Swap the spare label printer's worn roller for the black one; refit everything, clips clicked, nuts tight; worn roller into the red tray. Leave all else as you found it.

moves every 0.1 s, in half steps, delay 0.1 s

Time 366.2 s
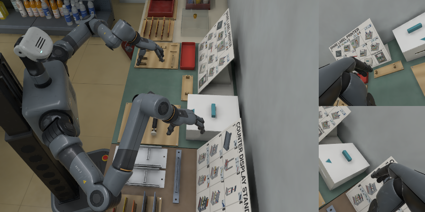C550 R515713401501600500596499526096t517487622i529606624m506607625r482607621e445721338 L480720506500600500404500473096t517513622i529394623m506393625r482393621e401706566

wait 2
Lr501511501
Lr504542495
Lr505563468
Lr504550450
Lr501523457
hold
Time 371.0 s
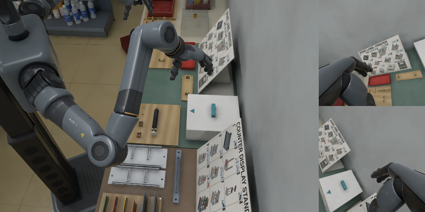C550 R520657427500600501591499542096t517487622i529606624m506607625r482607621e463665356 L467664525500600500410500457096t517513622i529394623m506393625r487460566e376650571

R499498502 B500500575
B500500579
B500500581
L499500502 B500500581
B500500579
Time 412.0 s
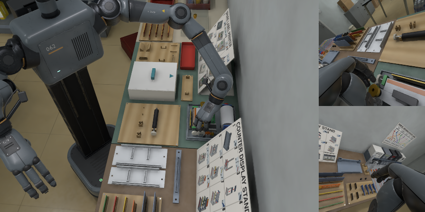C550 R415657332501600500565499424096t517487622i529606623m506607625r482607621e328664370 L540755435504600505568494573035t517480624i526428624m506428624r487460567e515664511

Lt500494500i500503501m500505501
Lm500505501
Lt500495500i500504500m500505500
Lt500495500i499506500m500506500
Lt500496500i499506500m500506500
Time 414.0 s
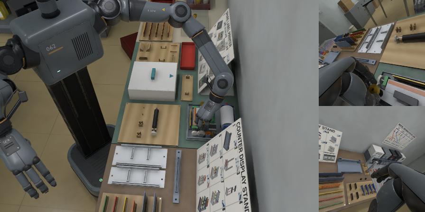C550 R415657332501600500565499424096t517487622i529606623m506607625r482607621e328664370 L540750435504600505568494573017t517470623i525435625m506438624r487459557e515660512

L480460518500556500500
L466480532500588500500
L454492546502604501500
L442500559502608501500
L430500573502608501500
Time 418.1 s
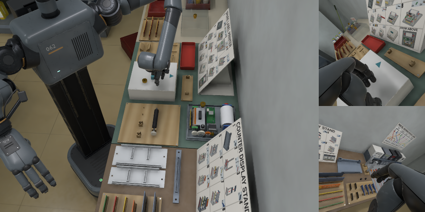C550 R415657332501600500565499424096t517487622i529606623m506607625r482607621e328664370 L497743491497600494463493407034t516479624i526428625m506428624r487460566e509639534

L611500438498538499500e509492472
L612500436498538499500
L613500439500540500500
L615500439498542499500
L611502438498540499500
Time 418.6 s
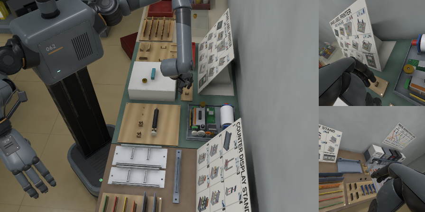C550 R414657332501600500565499424096t517487622i529606623m506607625r482607621e328665370 L527742474494600495433493426034t516479624i526428625m506428624r487460566e512639527

L590512451499532497500
L552528470499520497500
L521532488498510499500
L505520496
hold
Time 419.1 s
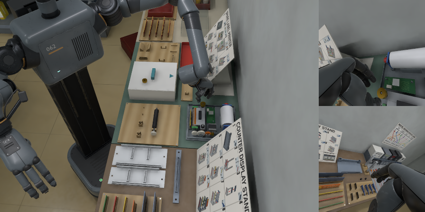C550 R414657332501600500565499424096t517487622i529606623m506607625r482607621e328665370 L543747465494600496419493442034t516479624i526428625m506428624r487460566e514642521

L499500502
hold
Le500488493
Le502482480
Le502476477
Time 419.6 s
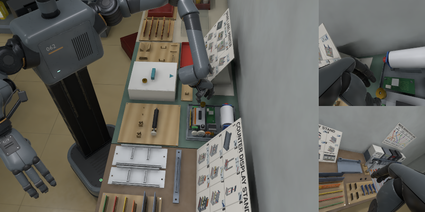C550 R414657332501600500565499424096t517487622i529606623m506607625r482607621e328664370 L543748465494600496419493441034t516479624i526428625m506428624r487460566e514640519

L498500499e500476478
Le499474473
Le499472470
Le499478477
hold
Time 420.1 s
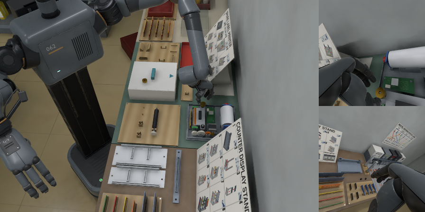C550 R414657332501600500565499424096t517487622i529606623m506607625r482607621e328664370 L543748465494600496419493442034t516479624i526428625m506428624r487460566e514634512

hold
hold
L502522501
L502542501500502500500e507532490
L502546501
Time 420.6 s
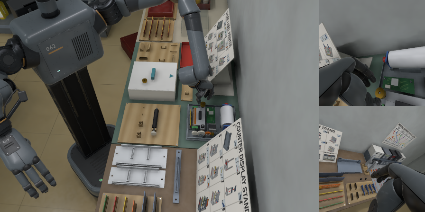C550 R414657332501600500565499424096t517487622i529606623m506607625r482607621e328665370 L543751465494600496419493442034t516479624i526428625m506428624r487460566e515637511

L502534501
L500518500
hold
hold
hold
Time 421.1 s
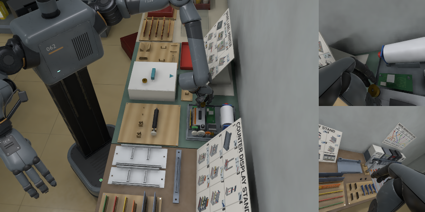C550 R414657332501600500565499424096t517487622i529606623m506607625r482607621e328664370 L543757465494600496419493442034t516479624i526428625m506428624r487460566e515640509

Lt501497500i500504500m500503500
Lt501495500i499506500m500505500
Li499506500m500505500
Lt500495500i499506500m500505500
Lt500496500i499506500m500505500
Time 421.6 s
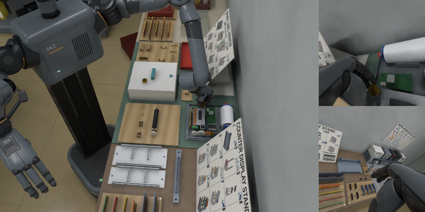C550 R414657332501600500565499424096t517487622i529606623m506607625r482607621e328664370 L543757465494600496419493442023t517474624i525435625m506434624r487460566e515640509

Lt500501500i499506500m500505500
L500500500i500501499m500505500
Lt500497500i500504499m500501500
Lt501487497i499507498m500503498r500500499
Lt502478494i499512497m500507497r500500497
L498500499500492500500t502480495m500507497
